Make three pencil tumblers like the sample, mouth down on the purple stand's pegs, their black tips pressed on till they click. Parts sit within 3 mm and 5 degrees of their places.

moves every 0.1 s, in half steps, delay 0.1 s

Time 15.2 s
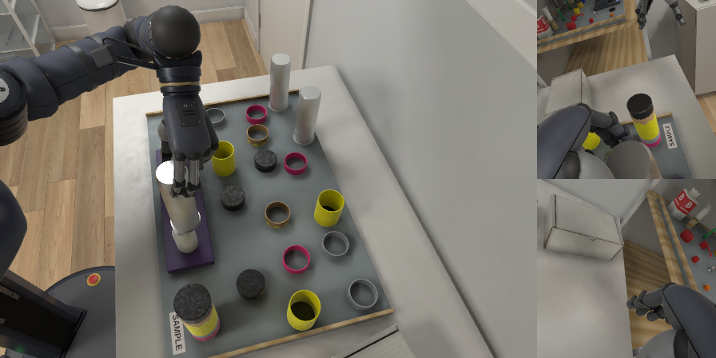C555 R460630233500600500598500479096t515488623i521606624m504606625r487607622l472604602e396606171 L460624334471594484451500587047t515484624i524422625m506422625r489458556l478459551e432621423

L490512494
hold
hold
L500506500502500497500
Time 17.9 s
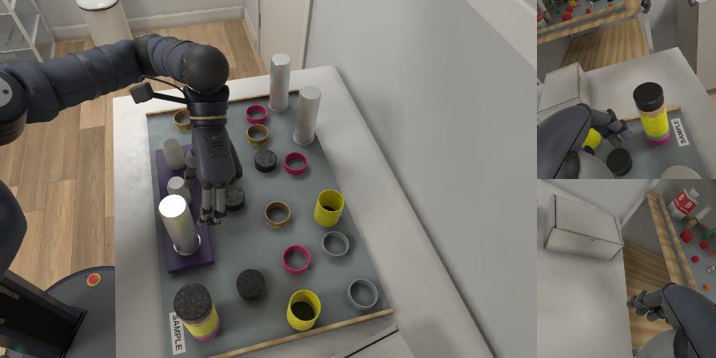C555 R460630233500600500598500479096t515488623i521606624m504606625r487607622l472604602e396606171 L473637331469594483453500588068t516495624i524412625m506411625r490460564l478462557e435628419

L591560490497500505500r500500501
L588566491497500505500
L584570491497500505500
L581572491497500505500
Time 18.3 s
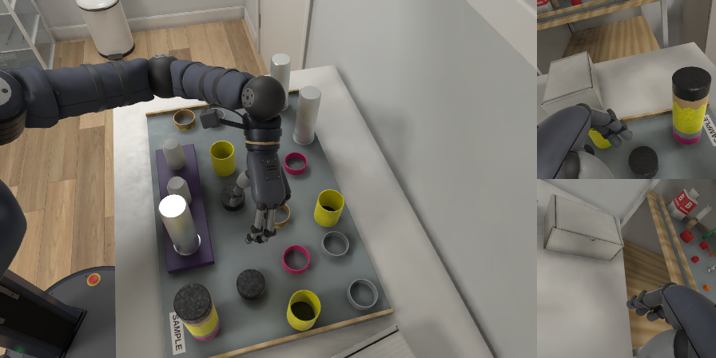C555 R460630233500600500598500479096t515488623i521606624m504606625r487607622l472604602e396606171 L493650328464591481453500588068t516495624i524412625m506411625r490460565l479461559e443634409

L581576491497498505500
L578578492498498503500
L571576492498500503500
L563568494499500502500
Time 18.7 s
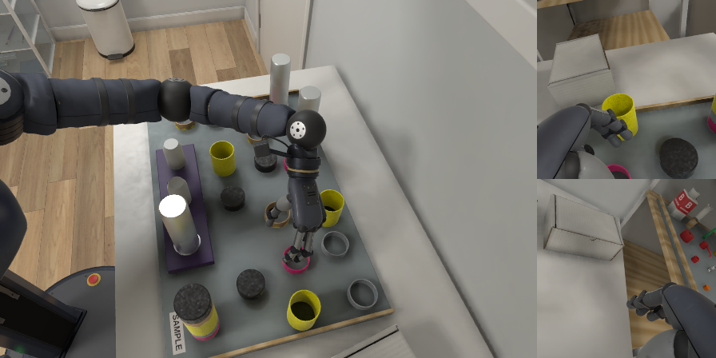C555 R460630233500600500598500479096t515488623i521606624m504606625r487607622l472604602e396606171 L510666326460589479453500588068t516495624i524412625m506411625r490460566l479461559e451639396

L543552496
L524534499500498500500
L511516502
hold
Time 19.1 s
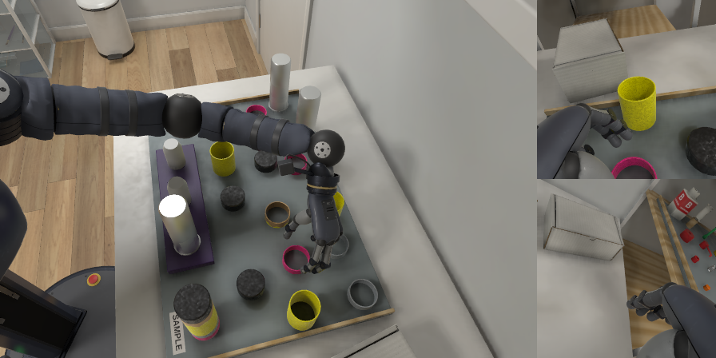C555 R460630233500600500598500479096t515488623i521606624m504606625r487607622l472604602e396606171 L518676325458588478453500588068t516495624i524412625m506411625r490460566l479461559e455640386

hold
L500500500
hold
L500508500
L500518500
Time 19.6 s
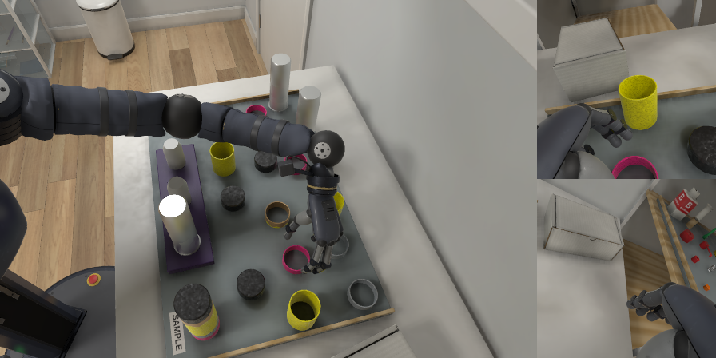C555 R460630233500600500598500479096t515488623i521606624m504606625r487607622l472604602e396606171 L518677325459588478453500588068t516495624i524412625m506411625r490460566l479461559e455641385

L500532500
L500540500t499495500i500504500m501504500
L500534500t499494500i500510500m501510500
L500522500t500494500i500505500m500505500
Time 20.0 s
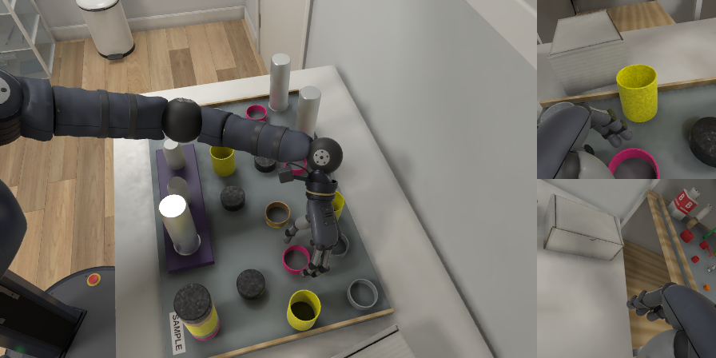C555 R460630233500600500598500479096t515488623i521606624m504606625r487607622l472604602e396606171 L518683325459588478453500588066t515494624i524413625m506412625r490460566l479461559e455643384

L501510498t500495500i500505500m500505500
Lt500498500i500501500m500501500
Lt500493500i500504500m500503500r500500499l500499499
Lt500488499i499506499m500505499r500500497l501500498
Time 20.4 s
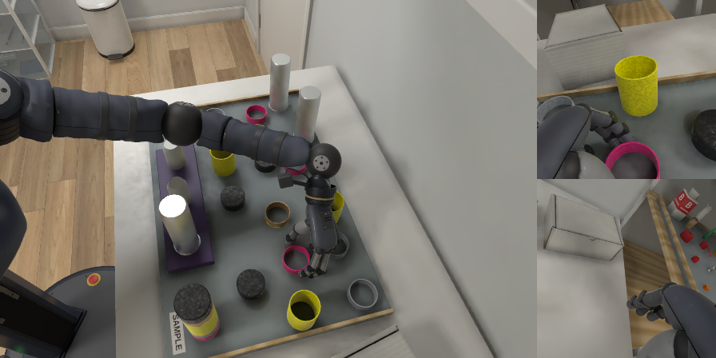C555 R460630233500600500598500479096t515488623i521606624m504606625r487607622l472604602e396606171 L518686325459588478453500588055t515489624i524419626m507419625r490460565l479461559e455644383

Lt500487499i499507499m500506499l501500497
Lt501486499i499508499m500508499r500500497l501499497
L499498502r500500497l501500497
L499486502r500500497l500500498
L497468501r500499497l500500498
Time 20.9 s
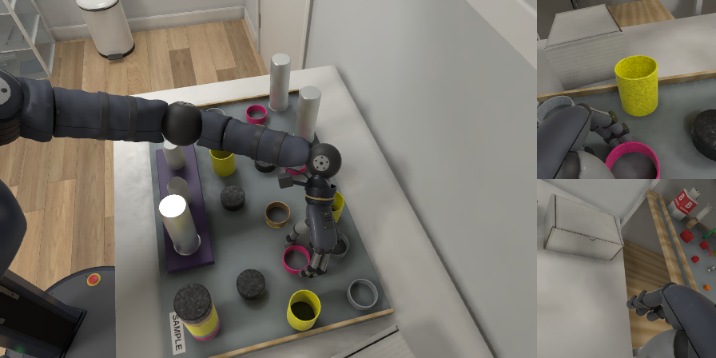C555 R460630233500600500598500479096t515488623i521606624m504606625r487607622l472604602e396606171 L518686325459588478453500588053t515488624i524420625m507420625r490460561l479461555e455644383

L490440501e501480524
L480416502r500499497l500499498e498474537
L466404505e491476544
L452404505e485480547
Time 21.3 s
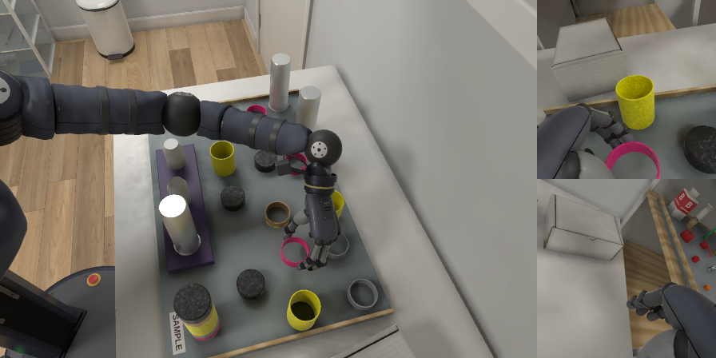C555 R460631233500600500598500479096t515488623i521606624m504606625r487607622l472604602e396606171 L516674326459588478453500588053t515489624i524420625m507420626r490459558l479460553e454640388

L439410507r500499499l500499499e477482552
L429416508e474482552
L421424510499502502500e471482555
L415432511r500499499l500499500
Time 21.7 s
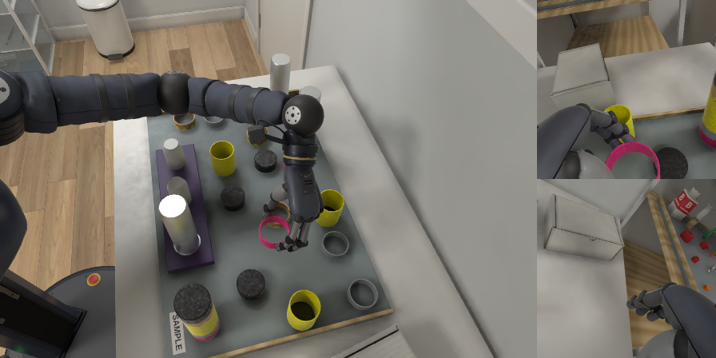C555 R460630233500600500598500479096t515488623i521606624m504606625r487607622l472604602e396606171 L503654327459589478452500588053t515489624i524420625m507420626r490458557l478459551e450636400

L410438512
L407444513
L403454512
L399462510
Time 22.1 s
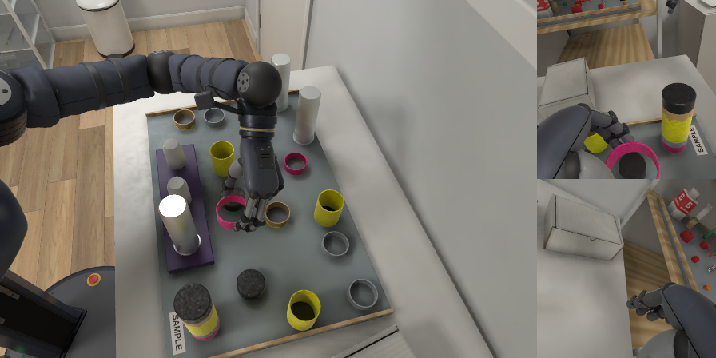C555 R460630233500600500598500479096t515488623i521606624m504606625r487607622l472604602e396606171 L484640330459589478453500588053t515489624i524420625m507420626r490457556l478458551e442632412

L401476511
L411492511
L441508508
L472518504
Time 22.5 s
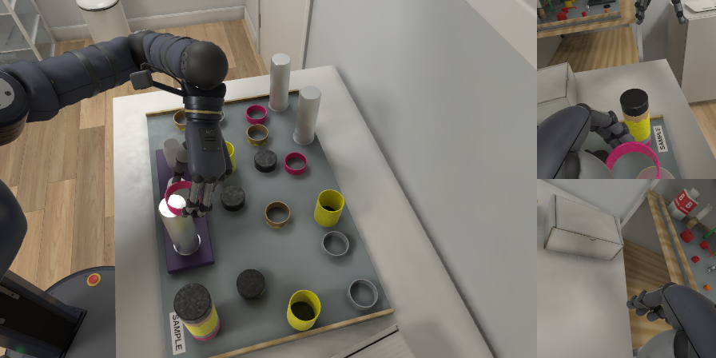C555 R460630233500600500598500479096t515488623i521606624m504606625r487607622l472604602e396606171 L462634332459589478453500588053t515489624i524420625m507420626r490457556l478458551e430627423

L490514501
hold
hold
hold
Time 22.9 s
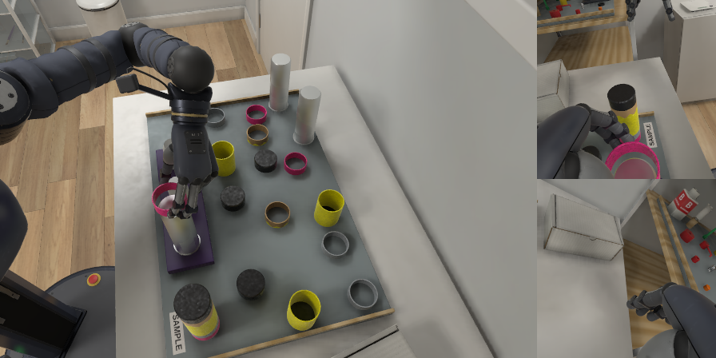C555 R460631233500600500598500479096t515488623i521606624m504606625r487607622l472604602e396606171 L458637333458588478453500588053t515489624i524420625m507420626r490457556l478458551e426626426

L500506500504500498500
L501514498505500496500
L501522498504500498500
L500532500
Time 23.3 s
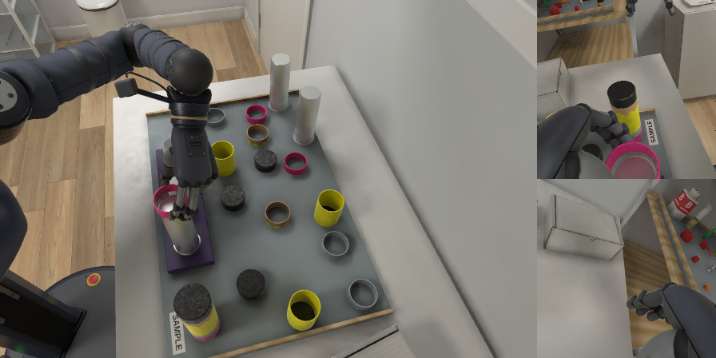C555 R460630233500600500598500479096t515488623i521606624m504606625r487607622l472604602e396606171 L458639333460589480453499588053t515489624i524420625m507420626r490457556l478458551e427626426

L500548500499500502500
L502562501497500505500
L502574501495500508500e482508506
L502584501494500510500
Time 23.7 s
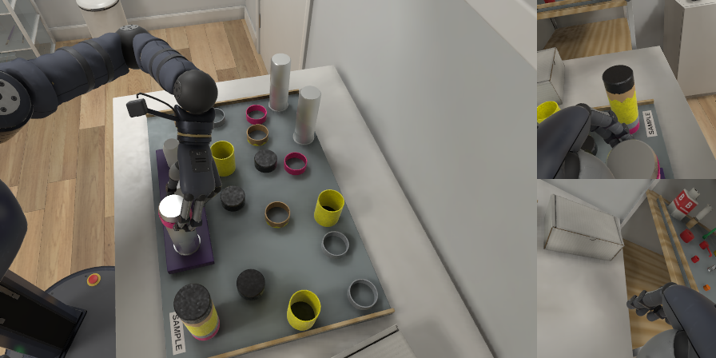C555 R460630233500600500598500479096t515488623i521606624m504606625r487607622l472604602e396606171 L458651333457588479453498588053t515489624i524420625m507420626r490457556l478458551e424628427

L502586501495500508500
L502584501
L500580500499498502500
L498572499
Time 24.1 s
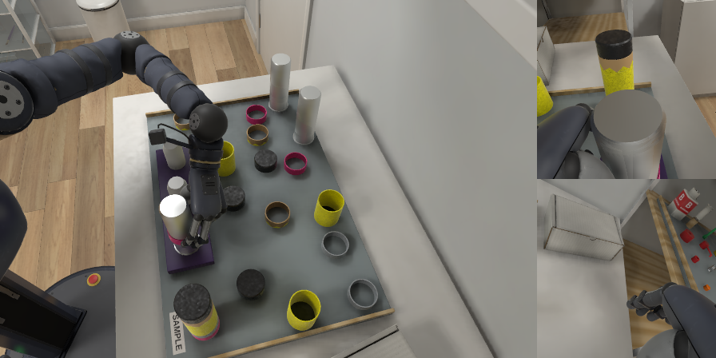C555 R460630233500600500598500479096t515488623i521606624m504606625r487607622l472604602e396606171 L458669333453585476453499588053t515489624i524420625m507420626r490457556l478458551e421632427

L500554500
L500532500
L500514500
L500504500
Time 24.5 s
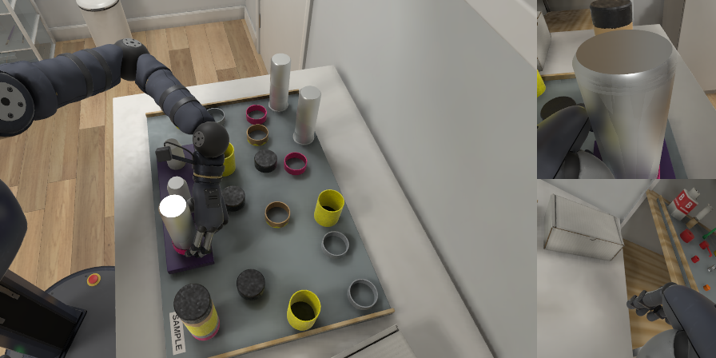C555 R460630233500600500598500479096t515488623i521606624m504606625r487607622l472604602e396606171 L458680333453585476453499588053t515489624i524420625m507420625r490457556l478458551e419637426

hold
hold
Lt500489499i500505500m499505499
L500502500t500496500i500502500m500502500
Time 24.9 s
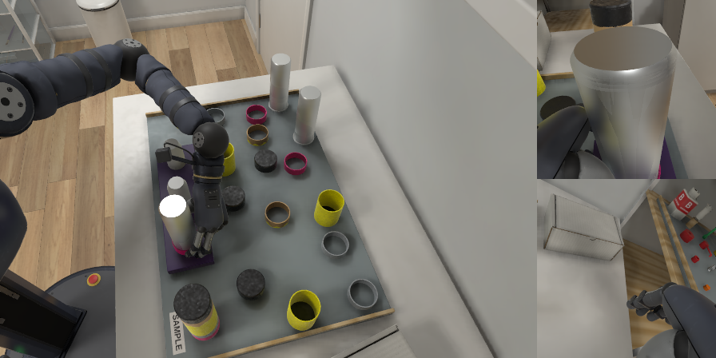C555 R460630233500600500598500479096t515488623i521606624m504606625r487607622l472604602e396606171 L458680333453585476453499588053t515489624i524420625m507420625r490457556l478458551e419637426

L500500500t500501500i500499500m500499500
L502498501t500502500i500498500m500498500
L510492506t500503500i500497500m500497500
L525484513t500504500i500496500m500496500
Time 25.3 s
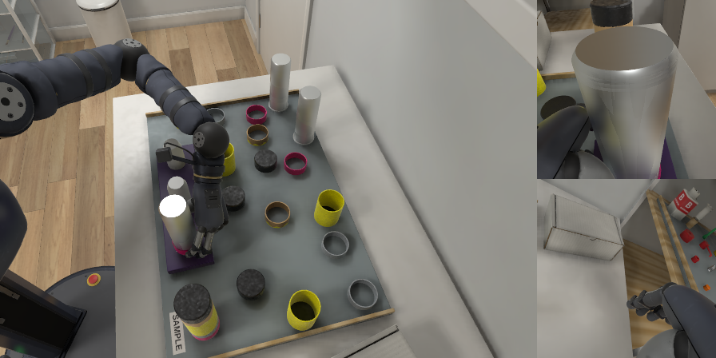C555 R460630233500600500598500479096t515488623i521606624m504606625r487607622l472604602e396606171 L459680333453585476453499588057t515491624i524418625m506418626r490457556l478458551e419637426

L542474524500492500500t500504500i500494500m500494500r500500503l501502502
L558468529500484500500r500501504l500501503
L575472516501476498500r500502507l501502505
L586480497501470498500r500501504
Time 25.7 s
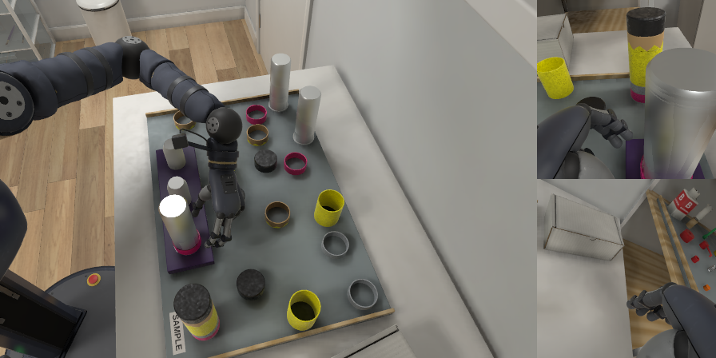C555 R460630233500600500598500479096t515488623i521606624m504606625r487607622l472604602e396606171 L470674338455585472445499584067t515495624i524412625m506412625r490458559l478460553e421635426

L595488484501466498500r499499503l500500502
L595494476502464497500r500500502l500500502
L591498472502462497500r500500502
L587500470501460498500l500500502
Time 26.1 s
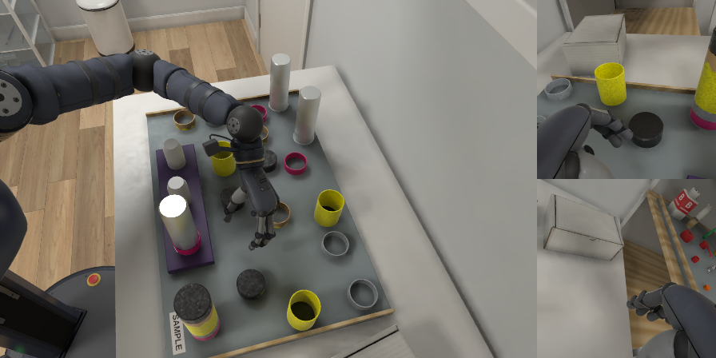C555 R460630233500600500598500479096t515488623i521606624m504606625r487607622l472604602e396606171 L491672334465586463426499567068t515495624i524412625m506412625r490459564l478460557e428639420

L584500467501460498500r500501501
L582502466502462497500r500501501
L582504466502462497500r500501501l501500501e541506457
L582504464502460497500
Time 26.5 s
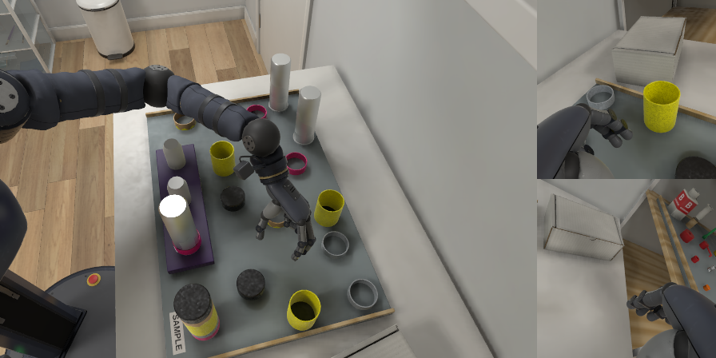C555 R460630233500600500598500479096t515488623i521606624m504606625r487607622l472604602e396606171 L510672326478586455409499542068t515495624i524412625m506412625r490460565l478460559e437643411

L583504462502460497500l501501501
L584506460504462498500
L589508459504462498500
L591510456502460497500
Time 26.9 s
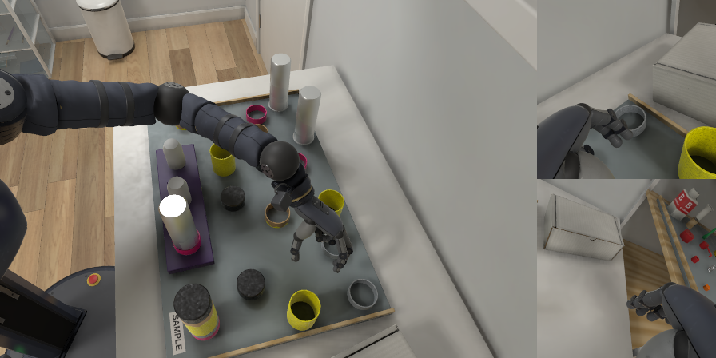C555 R460630233500600500598500479096t515488623i521606624m504606625r487607622l472604602e396606171 L529673318492587452401499514068t515495624i524412625m506412625r490460566l479461560e446644398

L589510456501464498500
L582510459503470499500
L561512470504478498500
L538512481502488497500
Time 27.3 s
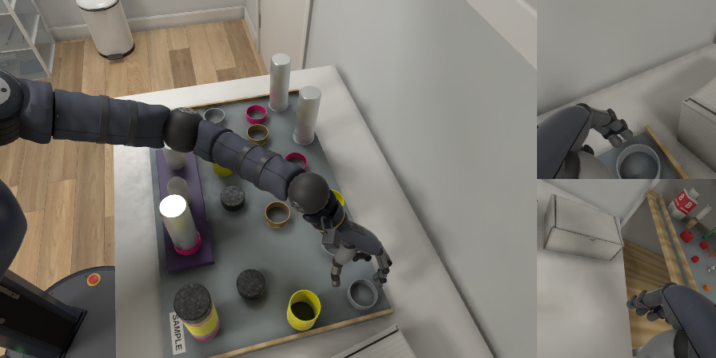C555 R460630233500600500598500479096t515488623i521606624m504606625r487607622l472604602e396606171 L548675309504588453401499490068t515495624i524412625m506412625r490460566l479461560e456644379

L517508492501494498500
hold
hold
hold
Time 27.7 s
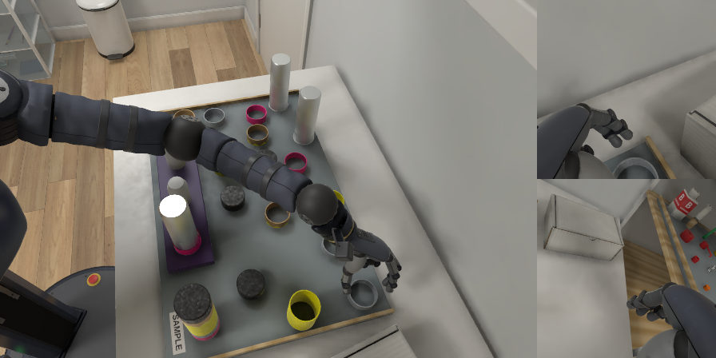C555 R460630233500600500598500479096t515488623i521606624m504606625r487607622l472604602e396606171 L552676307507588454401500486068t515495624i524412625m506412625r490460566l479461560e458643372

L500508500
L500520500
L499532502
L499538502t500496500i500504500m500504500
